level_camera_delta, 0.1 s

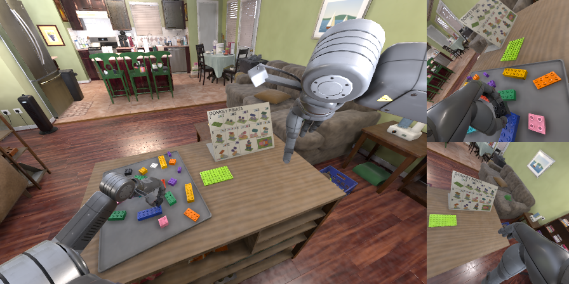R 187 234 316, 0 100 0, 43 0 90, 96, tips 15 -12 123, 21 106 124, 4 106 125, -13 107 122, -28 104 102. L -232 583 396, 0 100 -1, -37 -1 -93, 26, tips 15 -24 124, 23 -66 126, 6 -66 125, -9 -40 59, -21 -40 54. Base. Camera 662, 0 59 81, 100 0 0

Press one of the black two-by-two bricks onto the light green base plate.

R500500500500500500500 L546503541501481500485t502481495i499511497m500509497r500500499l500500499 B500500500
